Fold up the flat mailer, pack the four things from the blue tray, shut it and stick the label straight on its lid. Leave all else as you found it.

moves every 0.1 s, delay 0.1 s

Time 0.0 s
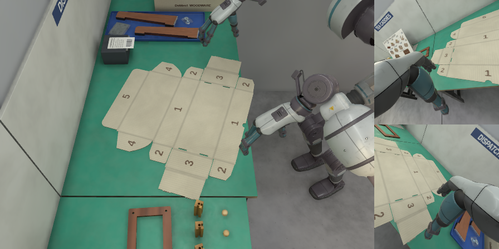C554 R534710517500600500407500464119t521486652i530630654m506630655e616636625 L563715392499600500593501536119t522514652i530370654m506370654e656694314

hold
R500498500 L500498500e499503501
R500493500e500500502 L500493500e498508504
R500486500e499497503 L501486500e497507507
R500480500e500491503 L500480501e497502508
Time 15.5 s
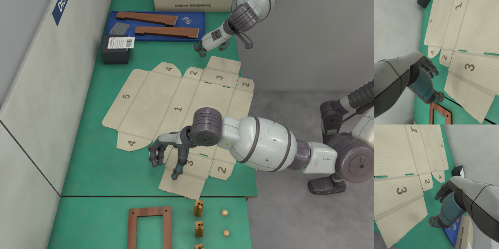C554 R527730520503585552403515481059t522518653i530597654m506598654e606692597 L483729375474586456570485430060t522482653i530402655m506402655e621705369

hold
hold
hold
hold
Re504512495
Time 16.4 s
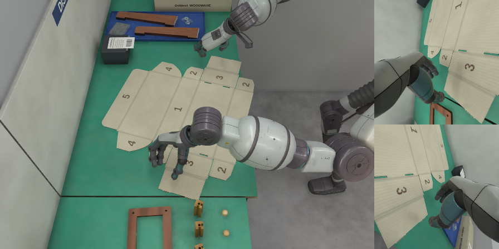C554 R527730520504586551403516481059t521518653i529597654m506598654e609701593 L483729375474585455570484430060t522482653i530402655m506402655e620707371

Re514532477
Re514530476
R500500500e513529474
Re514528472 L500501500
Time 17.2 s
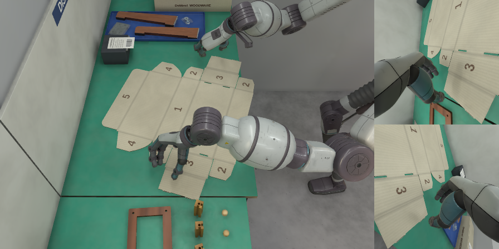C554 R527730520504586551403516481059t521518653i529597654m506598654e622727571 L483730375474585455570484430060t522482653i530402655m506402655e620707371

hold
hold
hold
R500513499 L500513499
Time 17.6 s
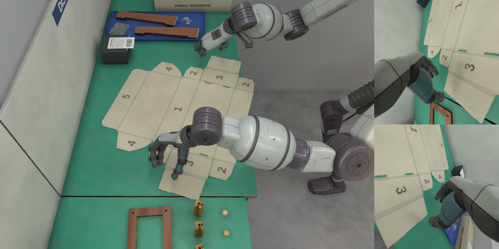C554 R527730520504586552403516481059t521518653i529597654m506598654e624731565 L483730375474585455570484430060t522482653i530402655m506402655e620707371

R501525498500501500500 L500525498
R501525499 L500525499
R500515499 L500515500
R500512500 L501512501
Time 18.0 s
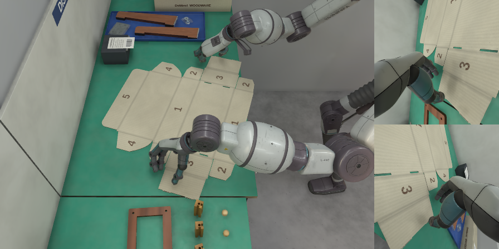C554 R527739520504586552403516482059t521518653i529597654m506598654e628734565 L483738375474585455570484430060t522482653i530402655m506402655e622709372

R500511500 L501511500
R500507500 L500506500
L500505499
R500502500 Li501499500
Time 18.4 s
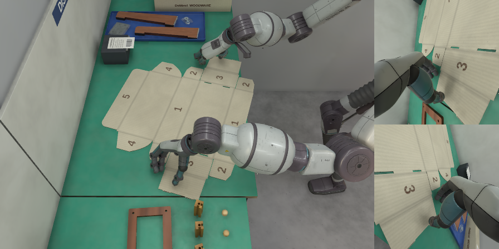C554 R527742520504586552403515482059t521518653i529597654m506598654e629735565 L483740375474585455570485430059t522482653i529403655m506402655e623710372

Ri501501501
L501504499i502498500
R503502500 L506504498
R506503501501498499500 L513503498500499499500
R506503506501496499500 L524503500500497499500
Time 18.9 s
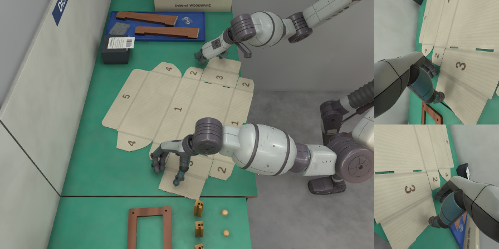C554 R528742520503586552403515481060t521518653i529599655m506598654e630735566 L485740375473585455570486430060t522482653i529401654m506402655e624711372

R504503511500494499500i502498500 L532503502499494498500
R503503514500493499500 L537503504499493498500
R502503515500493498500 L537504505499493499500i502501501e528516492
R502503514500493498500i501498500 L537504504499493499500
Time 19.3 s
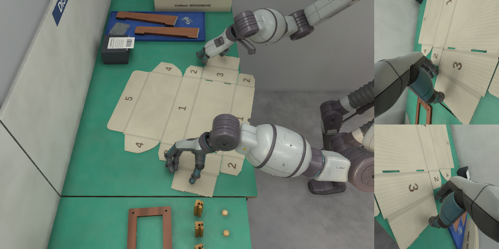C554 R529742524498586552405514472060t521518653i530599655m506598654e633735571 L499740376477585453576486437061t522482653i530401654m506402655e634716367

R502503514501493499500 L537504505499493498500i502502501
R502503513501493499500 L537504505499493498500
R501503512500494499500 L537504506500493498500i502503500
R501503511500494499500i500499499 L534504506500493498500
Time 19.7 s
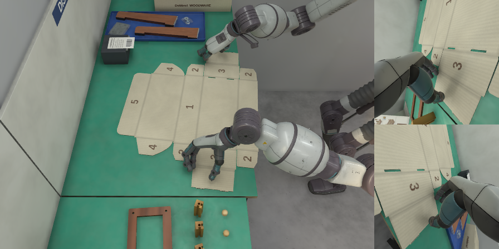C554 R530742529492585551409514462060t521518653i531598655m506598654e636735579 L515740379481585451582486445060t522482653i530401655m506402655e647722364

R501503510501495498500 L531504506499494497500i501502499
R501503509501495498500 L529504506499495497500
R501502507500495499500 L526504505499495498500
R501502505i500500501 L516503503
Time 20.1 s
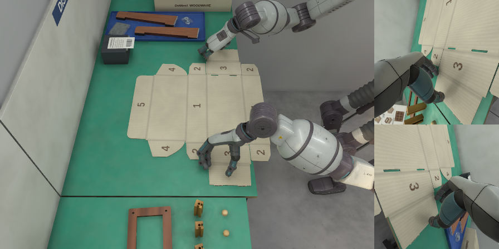C554 R530742533489585551412515455059t521518653i530597654m506598654e638734584 L528740382486586450587486452059t522482653i530403654m506402655e656726362

L506503501
Ri499500501
hold
R499500501t500498500i500503500m500502500 L500501499
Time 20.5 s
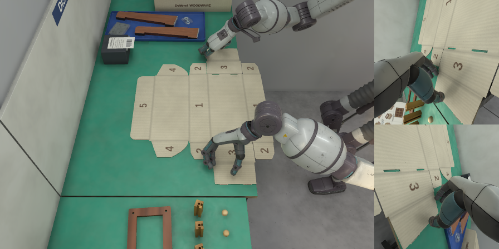C554 R530742533488586550413515453059t521518653i530596655m506598654e639734586 L531740382487586450587486454059t522482653i530403654m506402655e659727362

R499488500501500500500t500495500i500508500m500505500 L499488499500500499500i500500501
R500477495500498501500t500492500i500513500m500509500 L496473500
R509481479500492503500t500490500i500511500m500510500 L491467502502497499500i499499500
R520495465500486504500t500489500i500510500m500511500 L486472504505494498500
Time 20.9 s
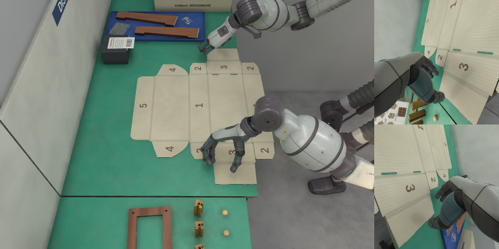C554 R530736532485585550414514451073t521512653i529607655m506605654e637732585 L530733382488586450588485454059t522482653i530403655m506402655e656725361

R525504457500482505500t500488500i500509500m500511500 L479477505507491496500
R526506455500480506500t500488500i500510500m500511500 L473481506509488494500
R527507454499480506500t500488500i500509500m500511500 L470483507510486494500
R527508454499480506500t500489499i500510499m500511500 L471483507510486494500
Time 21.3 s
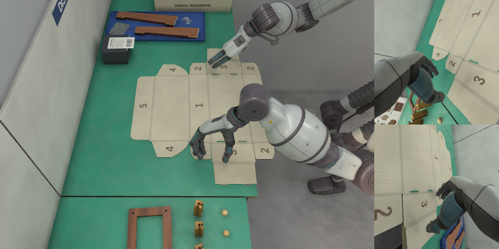C554 R539736515468583545427508432097t521499653i530617655m506617654e642735586 L522724384499591459592485464060t522482653i530402654m506402655e641721367

R527507454499480506500t500490498i500508499m500511499e512504505 L472483506510486494500
R528507455499480506500t500490496i500511496m500511497 L472483506510486495500
R527507455499479506500t500488495i500511495m500511496 L472484506510487495500
R527507455499479505500t500487494i500512493m500511494 L472484507510487495500
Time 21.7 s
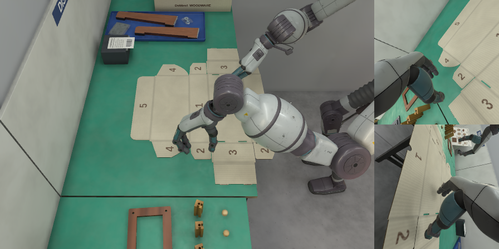C554 R551739495449580532450502414119t521486651i530629653m506631653e648738587 L510717388515596476596480481060t522482653i530402654m506402655e623715377

R526507455500480505500t503488493i500512493m500511493 L471485508510488495500
R526507455499480506500t499490494i500512492m500511492 L470486509508489495500
R526507455499480506500t498489493i500511491m500511491 L468488513506491495500
R524508459499481505500t498490491i500511490m500511491 L466490517504494495500
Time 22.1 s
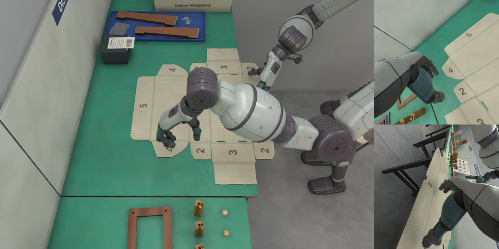C554 R563742472433574511481498402119t522470643i530646643m506646644e650739587 L496710392527596496596472497060t522482653i530402654m506402655e608704387

R515509473499487503500t501490491i500511490m500510491 L464492520502497496500
R506511489499494501500t501493492i500509492m500509492 L463494523500499497500
R501512497t501495494 L462495525499500497500
R499512500 L464495523499500497500
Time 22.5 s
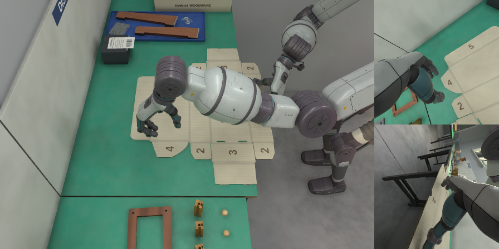C554 R569746462429571501497498400119t522458633i530658632m506659633e650739586 L480707401535594501594465500060t522482653i530402654m506402655e593688398

R499512501 L478496515499500499500
R500511501t500499499
R500511499
R499512499t501499499 L499501498500500501500
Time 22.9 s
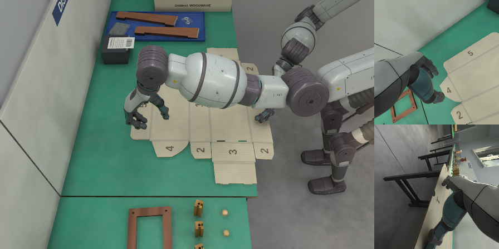C554 R569750462429571500497497400119t520456630i529660631m506660632e652739587 L473705407538593500593462501060t522482653i530402654m506402655e585673406

R499509500t502499500i502500500
hold
L500500500
Rt502499500
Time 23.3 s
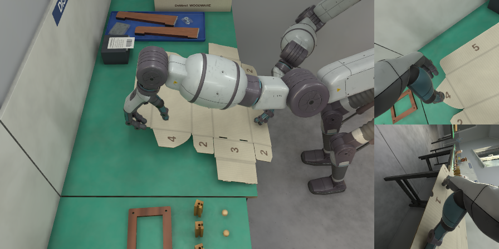C554 R568753462429571500497497400119t520455630i530660630m506660632e653740587 L472705407537593500593463501060t522482653i530402654m506402655e585674406

Rt503499499
hold
Rt503500499i502500500
L499503500
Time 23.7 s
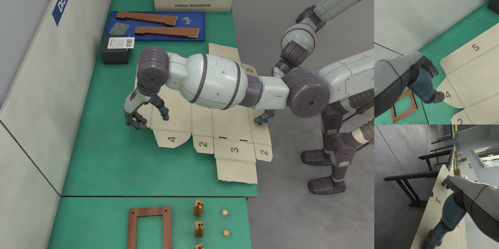C554 R569753462429571500497497400119t521455630i530660630m506660632e653740587 L473705406537593500593463501060t522482653i530402654m506402655e585674406

L497519500
L495538500
L496545500
L499539499500499500500
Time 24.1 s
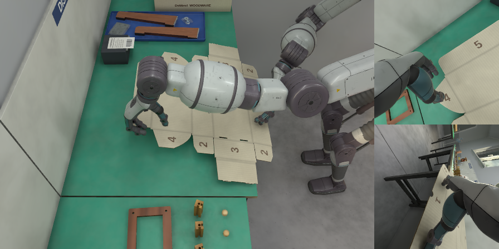C554 R569753462429571500497497400119t521455630i530660630m506660632e653740587 L471716407538593500593462501060t522482653i530402654m506402655e585675407

Ri500499501 L504530499
L509523500
L515515500
L520509500
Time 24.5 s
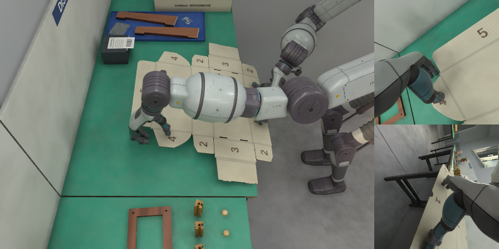C554 R569753462430571500497497400119t521455630i530660630m506660632e653740587 L474728407538593501593462501060t522482653i530402654m506402655e588683407

L523505500
L523504500
R499497495 L515502499
R498492489t502500500 L505500500
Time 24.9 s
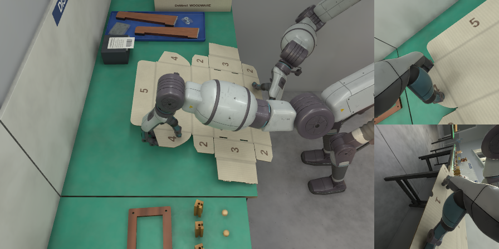C554 R569753462430571500497497400119t522455630i530660630m506660632e653740587 L483730406537593500593463502060t522482653i530402654m506402655e596697403

R496489486 L500499501
R497489487500499500500t499500500i499500500 L500499500i500501500
R498488486
R497488487 L501497500
